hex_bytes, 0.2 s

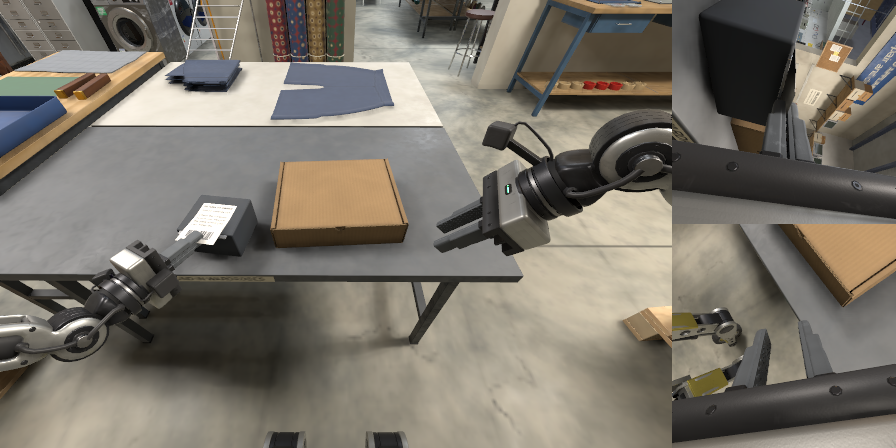R 165 306 254, -54 82 20, 35 0 94, 30. L -270 398 319, 47 9 88, 1 -100 9, 0. Base. Head 0 48. Camera 480, 0 74 67, 100 0 0

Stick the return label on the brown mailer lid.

800800800800800800BAA80283E8048BA80A7BBFFF800800800800800
